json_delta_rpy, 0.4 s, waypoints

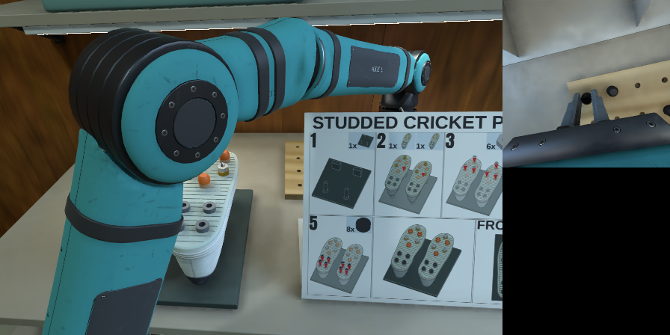R 434 -678 46, -25 8 -97, 30 96 0, 19. Base. Camera -83 -265 478, 82 -15 -55, -21 -98 -5

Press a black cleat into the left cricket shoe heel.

{"arm": {"position": {"x": 0.6, "y": 12.2, "z": 6.0}, "grip": 0.09}, "base": {"forward": 0.2, "left": 0.0, "turn_left": 0.0}}
